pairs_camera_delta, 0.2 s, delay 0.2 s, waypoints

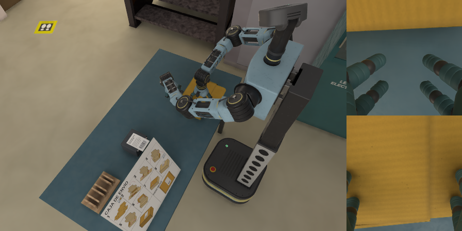R 174 -94 1524, 7 55 83, 83 43 -36, 112, tips 18 -68 130, 19 66 131, -19 66 131, -19 -65 131. L 8 -145 1606, 20 30 93, -52 84 -15, 40, tips 18 28 131, 19 -28 131, -19 -28 131, -19 28 131. Base. Camera 2121, -4 -54 -84

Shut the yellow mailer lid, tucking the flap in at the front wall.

R: position x=+7 y=+2 z=+3 rotation rx=+2.1 ry=-5.3 rz=-1.0 thumb thumb_x=+0 thumb_y=+2 thumb_z=+1 index index_x=+0 index_y=+0 index_z=+1 middle middle_x=+0 middle_y=-1 middle_z=+1 ring ring_x=+0 ring_y=+2 ring_z=+1 | L: position x=+5 y=+14 z=-9 rotation rx=-0.1 ry=-1.8 rz=-3.0 grip=-1 index index_x=+0 index_y=+0 index_z=-1 middle middle_x=+0 middle_y=+0 middle_z=+0 ring ring_x=+0 ring_y=+0 ring_z=+0 | base forward=+0 left=+0 turn_left=+0.0
